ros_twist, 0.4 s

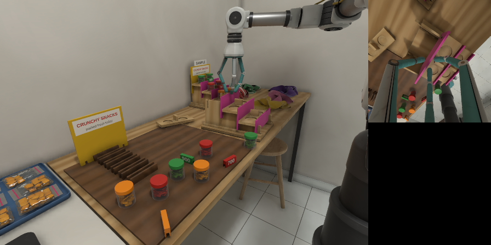R 487 -388 173, 3 1 -100, -100 -8 -3, 30, tips 0 -21 200, 18 11 200, -18 11 199. Base. Camera 73 414 370, 62 -70 -36, -76 -65 -6

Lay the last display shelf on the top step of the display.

twist: {linear: {x: 0.130, y: 0.065, z: 0.009}, angular: {x: 0.03, y: 0.00, z: 0.65}}
gripper: {position: 0.038}
thumb: {thumb_x: 0.000, thumb_y: 0.000, thumb_z: 0.000}
index: {index_x: 0.000, index_y: 0.000, index_z: 0.000}
middle: {middle_x: 0.000, middle_y: 0.000, middle_z: 0.000}
cmd_vel: {linear: {x: 0.000, y: 0.000}, angular: {z: 0.000}}
